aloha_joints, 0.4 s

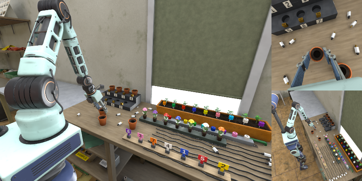R joints -33 35 -9 133 31 -11 -5, 459 149 58, 42 1 -91, 1 -100 0, 52. Torso joints 441. Base. Camera -146 -483 516, 81 47 -35, 50 -87 -1
[-0.584, 0.604, -0.153, 2.316, 0.547, -0.196, -0.092, 0.37, 0.441, 0.000, 0.000, 0.000]

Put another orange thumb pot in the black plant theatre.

[-0.625, 0.573, -0.199, 2.313, 0.568, -0.154, -0.108, 0.35, 0.441, 0.000, 0.000, 0.000]
